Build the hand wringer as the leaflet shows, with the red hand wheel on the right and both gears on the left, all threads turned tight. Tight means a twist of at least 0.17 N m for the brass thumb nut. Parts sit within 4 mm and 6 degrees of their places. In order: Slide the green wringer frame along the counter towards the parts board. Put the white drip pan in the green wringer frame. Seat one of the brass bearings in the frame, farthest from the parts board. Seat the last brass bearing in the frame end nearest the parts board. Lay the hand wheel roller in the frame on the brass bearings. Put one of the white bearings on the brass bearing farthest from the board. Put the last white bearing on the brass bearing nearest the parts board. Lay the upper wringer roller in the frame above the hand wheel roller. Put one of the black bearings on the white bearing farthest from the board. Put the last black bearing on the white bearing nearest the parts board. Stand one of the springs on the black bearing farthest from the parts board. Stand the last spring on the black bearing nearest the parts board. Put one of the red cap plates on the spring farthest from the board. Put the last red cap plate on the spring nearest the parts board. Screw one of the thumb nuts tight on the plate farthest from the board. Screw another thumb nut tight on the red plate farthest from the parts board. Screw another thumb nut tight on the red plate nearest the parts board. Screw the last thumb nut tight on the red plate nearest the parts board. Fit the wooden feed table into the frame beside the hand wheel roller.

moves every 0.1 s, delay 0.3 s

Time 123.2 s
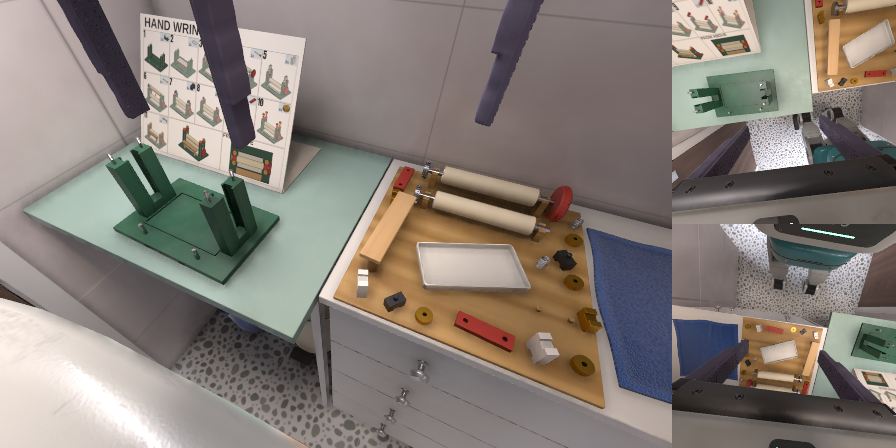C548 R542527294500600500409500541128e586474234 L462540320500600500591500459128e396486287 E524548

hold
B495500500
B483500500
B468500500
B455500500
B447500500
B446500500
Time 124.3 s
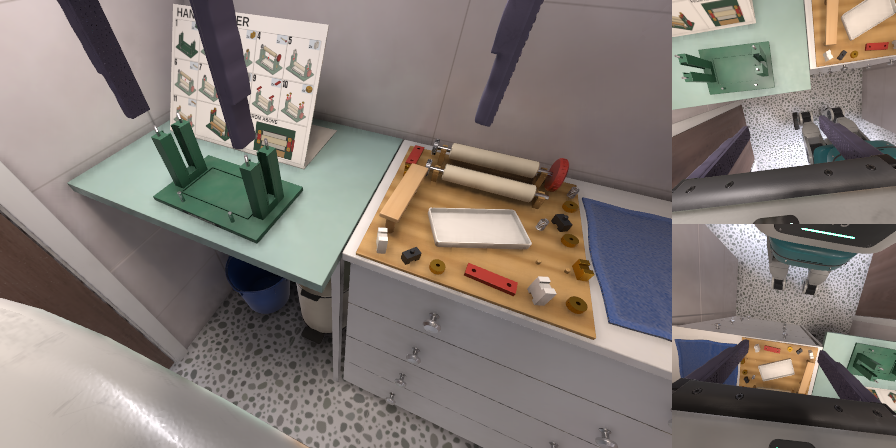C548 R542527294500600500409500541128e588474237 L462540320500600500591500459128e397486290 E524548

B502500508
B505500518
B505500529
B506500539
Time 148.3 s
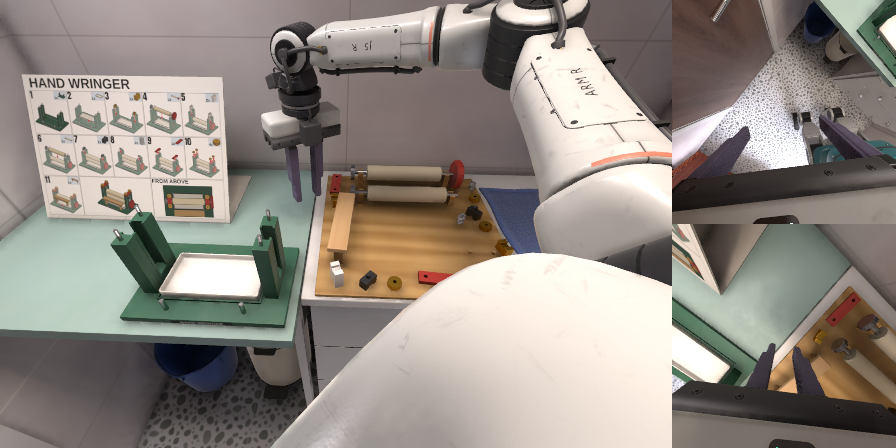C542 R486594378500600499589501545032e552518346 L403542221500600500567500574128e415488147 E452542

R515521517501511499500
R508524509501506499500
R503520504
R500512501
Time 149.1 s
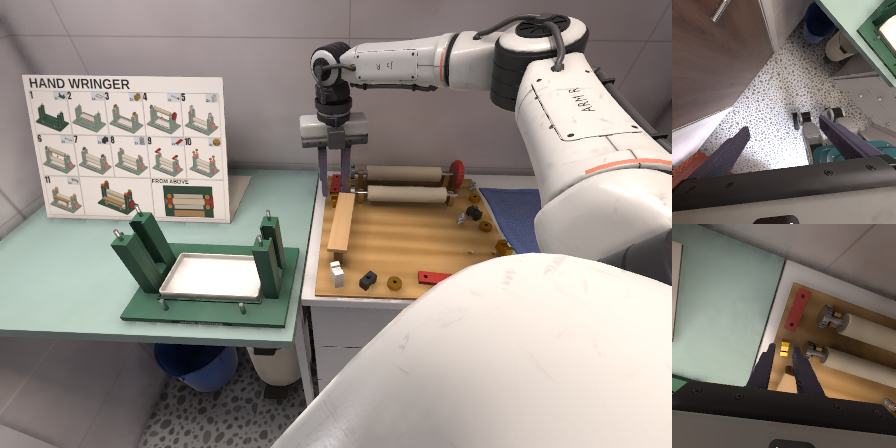C542 R498603392500600500599500514032e557524347 L403542221500600500567500574128e415488147 E452542

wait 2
R500505500
R501510499
R501511500
R500507500500501501500
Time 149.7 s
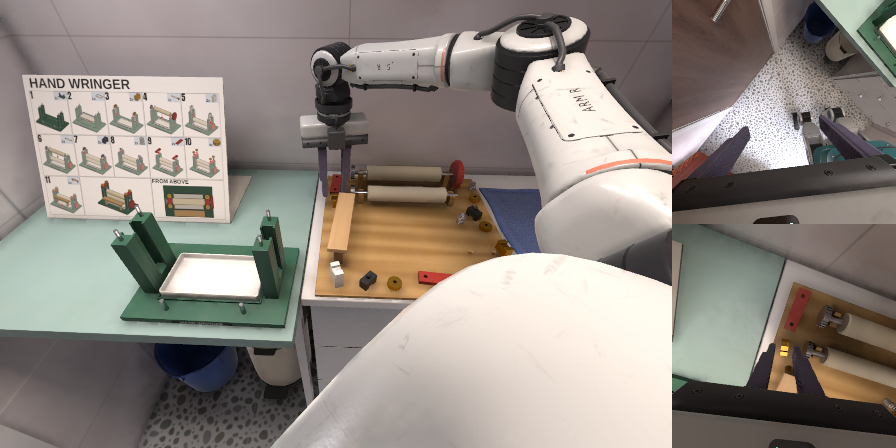C542 R498603392500600500599500515032e557524347 L403542221500600500567500574128e415488147 E452542

R500504500
hold
hold
R500499500500500500475
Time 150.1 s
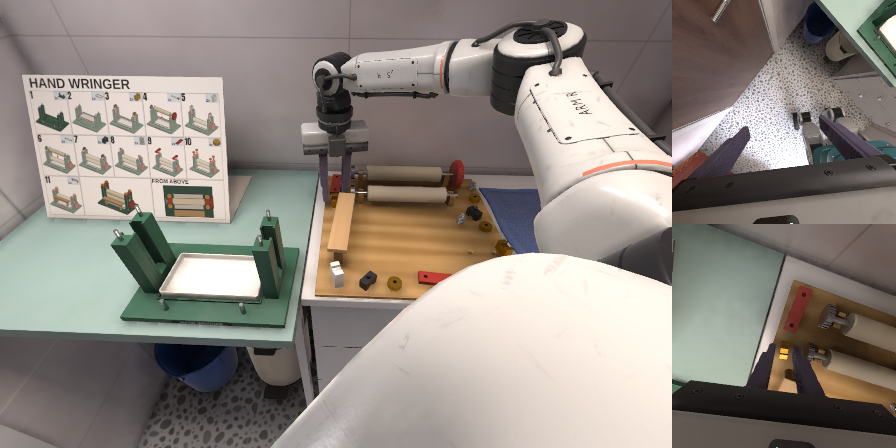C542 R498607391500600500599500514032e557526347 L403542221500600500567500574128e415488147 E452542

hold
R500500500
hold
hold
hold
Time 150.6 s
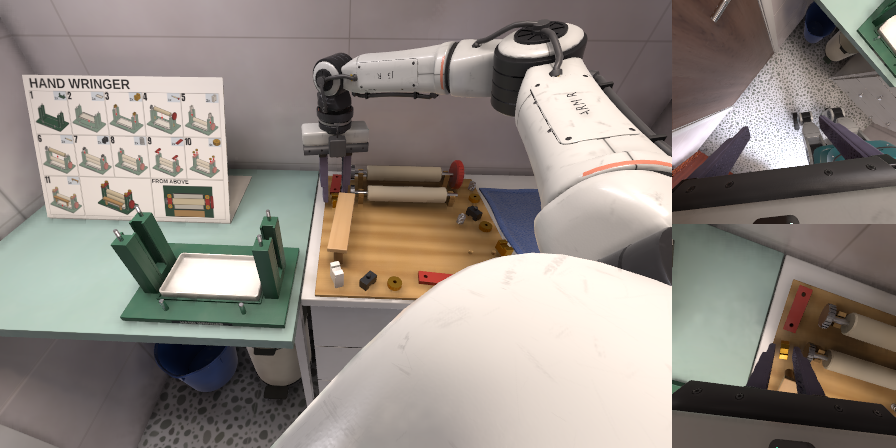C542 R498607391500600500599500514031e557526347 L403542221500600500567500574128e415488147 E452542

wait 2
R499494499
R496488497
R487484491
R477483484500501500500
R468481478500502500500
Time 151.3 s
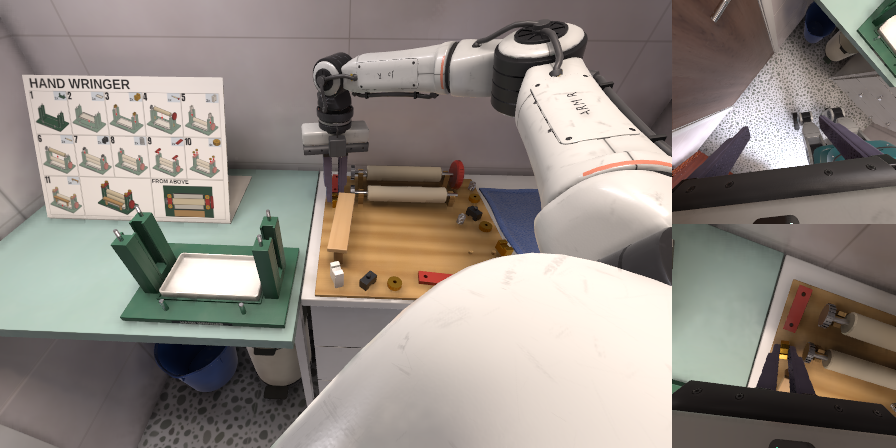C542 R498607391500600500599500514015e558526347 L403542221500600500567500574128e415488147 E452542

R463479474500503499500e476485500
R460478472499503500500e473484499
R460478472499502500500e473484497
R460478472500502500500e473486496
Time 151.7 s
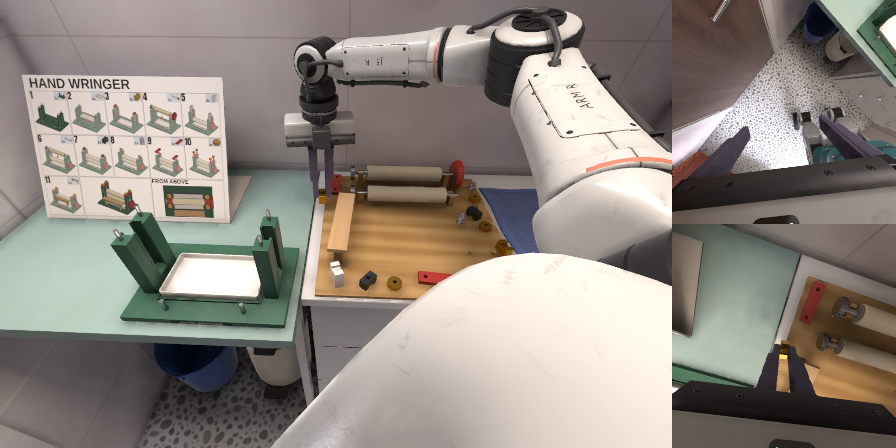C542 R490599385500600500599500512015e554523347 L403542221500600500567500574128e415488147 E452542

R460478472500503500500
R460478472500503500500
R460478472500503501500
R460478472500502501500
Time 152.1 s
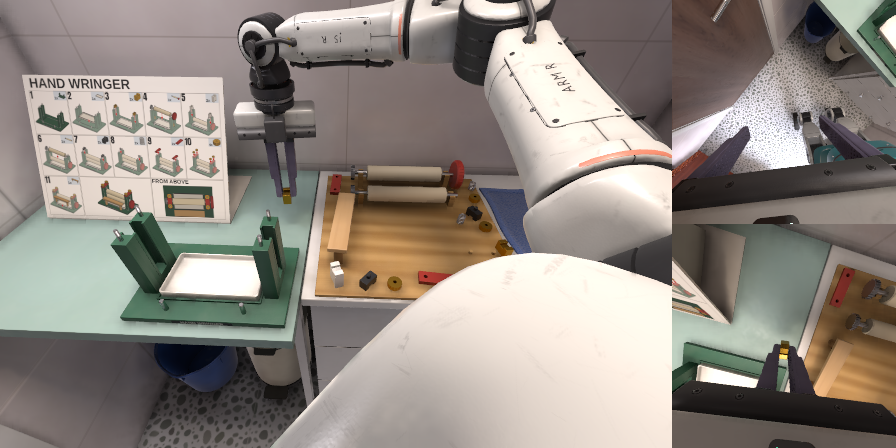C542 R472590373500600500600500508015e542516345 L403542221500600500567500574128e415488147 E452542

R461478472500502500500
R460477472500503500500
R460478472500503500500
R460478472500503501500
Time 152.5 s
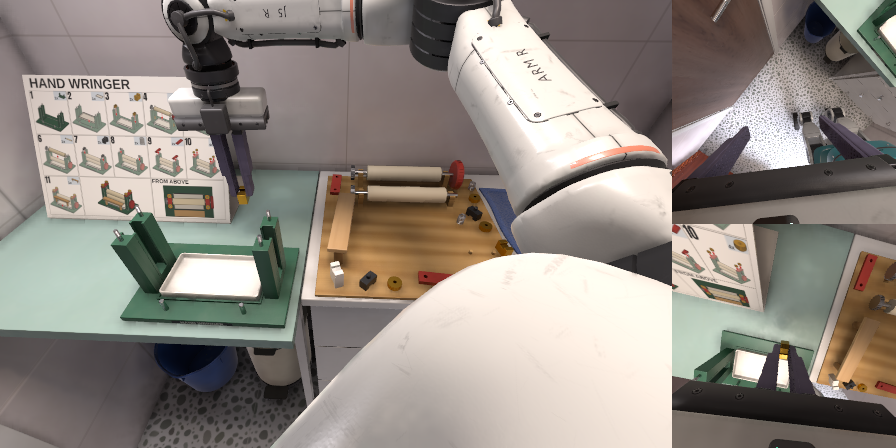C542 R455580360500600500600500504015e528511342 L403542221500600500567500574128e415488147 E452542

R461479472500502501500
R462481474500502500500
R465487476500502500500
R473501481500502501500
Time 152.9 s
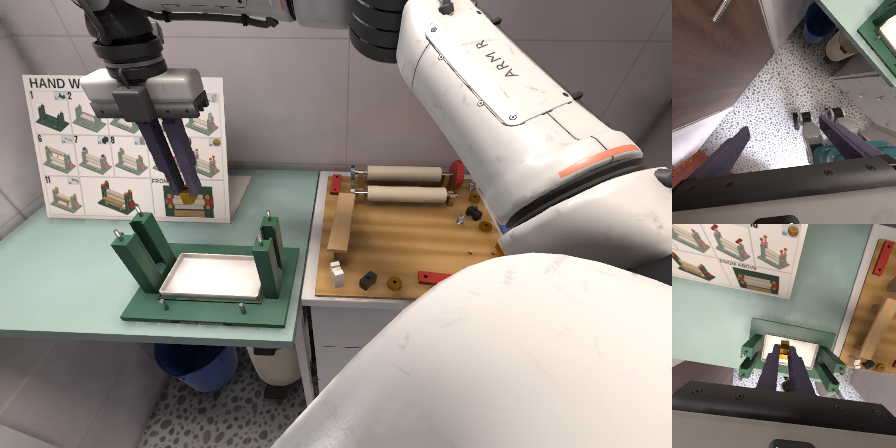C542 R438571348500600500600500500015e511507334 L403542221500600500567500574128e415488147 E452542

R482515487
R491520494
R497519499
R500511500
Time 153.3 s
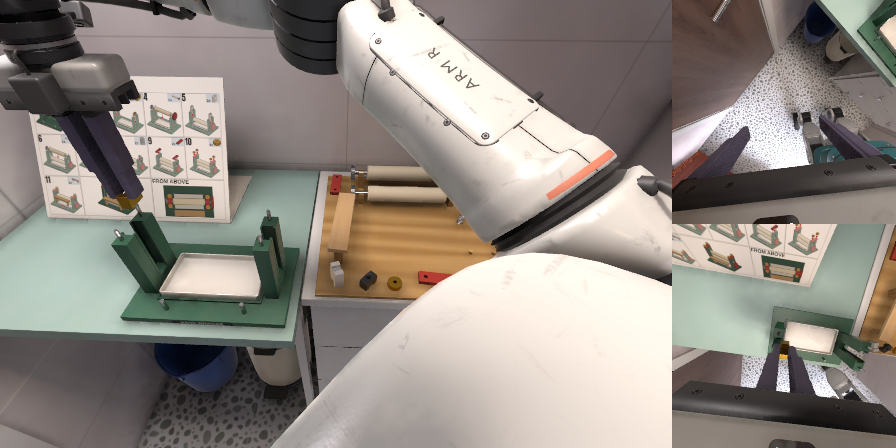C542 R423566337500600500600500497015e497507324 L404542221500600500567500574128e415488148 E452542

R500503500
hold
hold
R500500500
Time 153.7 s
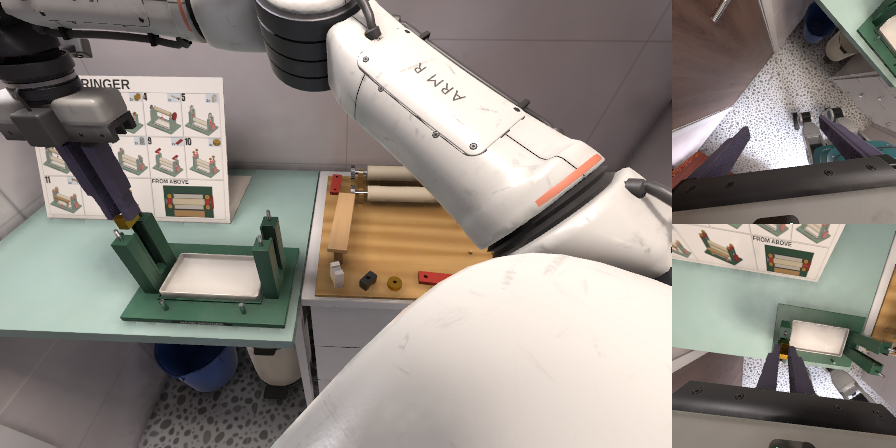C542 R421573336500600500600500496015e495511324 L403542221500600500567500574128e415488147 E452542

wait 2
R500501500500501499500
R499503501
R499504502
R499505501
R500505500
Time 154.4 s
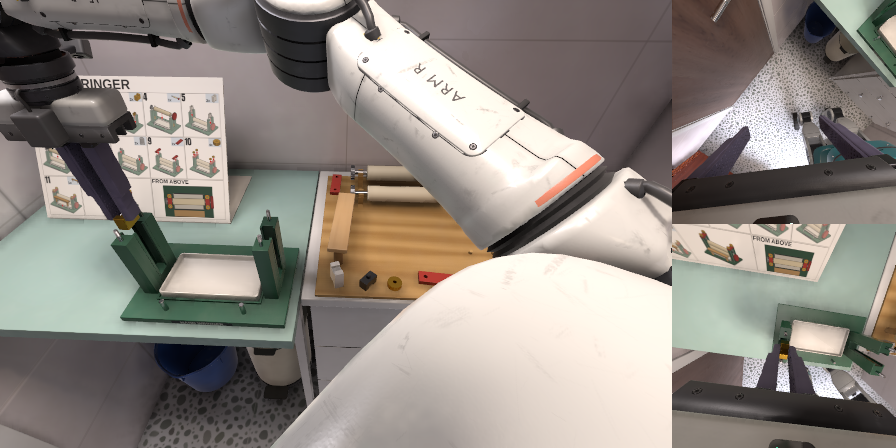C542 R421573336500600500600500496015e495511324 L403542221500600500567500574128e415488147 E452542

R500505500e502498500
R500505500
R500505500
R500506500
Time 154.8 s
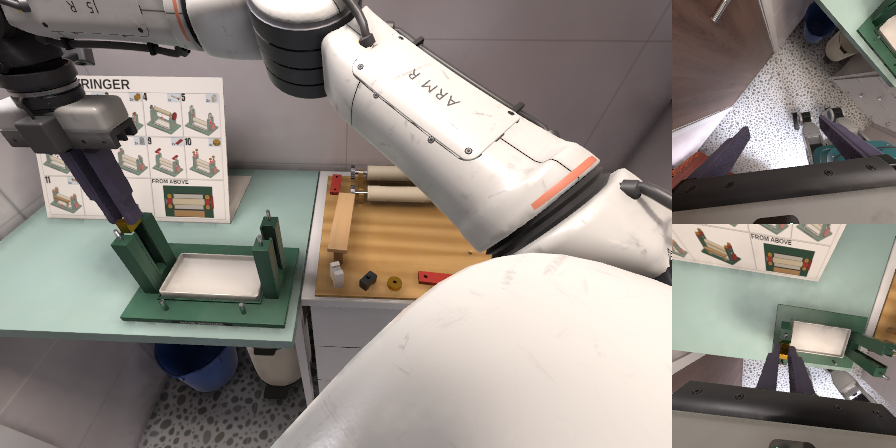C542 R420576336500600500600500496015e494512324 L403542221500600500567500574128e415488147 E452542

R500505500
R500505500
hold
hold
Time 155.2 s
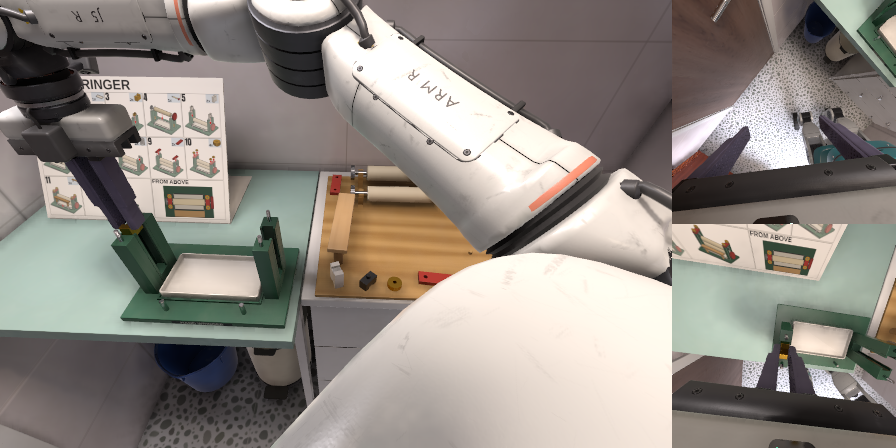C542 R420578336500600500600500496015e494512324 L403542221500600500567500574128e415488147 E452542

hold
R500500500500500500510
hold
hold
hold
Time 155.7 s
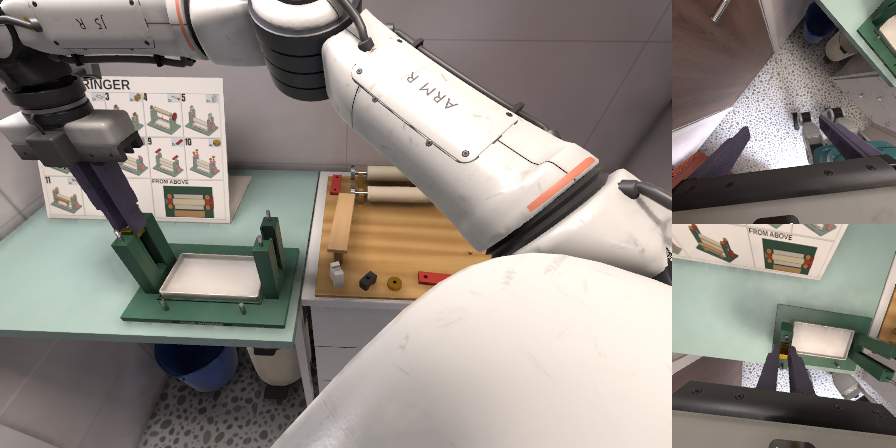C542 R420580336500600500600500496015e494513325 L403542221500600500567500574128e415488147 E452542

hold
hold
hold
hold
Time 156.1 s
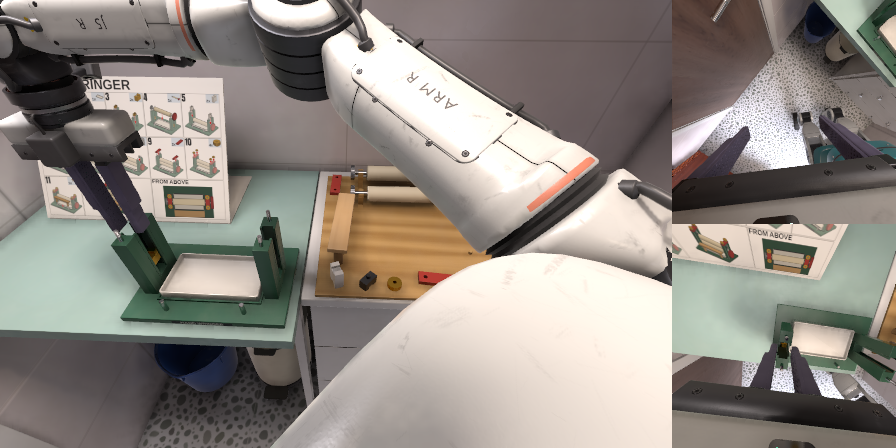C542 R420580336500600500600500495025e494513325 L403542221500600500567500574128e415488147 E452542

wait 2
R500491500
R500480500
R501466500
R503457500
